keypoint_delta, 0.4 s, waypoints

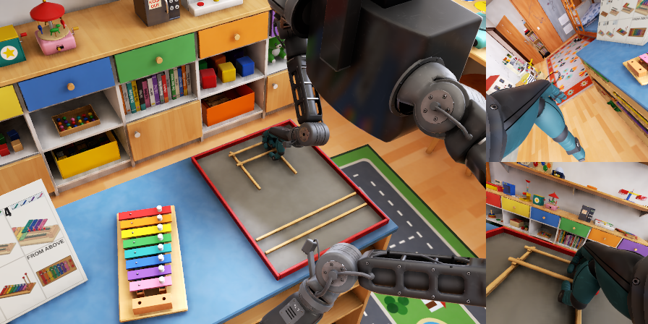R 92 1158 1203, -35 94 1, -44 -17 88, 9, tips 18 30 107, 18 64 108, 6 43 74, -10 40 67. L 75 932 444, 0 100 0, 86 0 50, 96, tips 15 12 123, 21 -106 124, 4 -106 125, -13 -107 122. Camera 1171, 1 71 71, 100 -1 0

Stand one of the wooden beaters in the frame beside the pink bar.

R501508500501502496497500504t500500500i500500500m500500500r500500500 L500500500
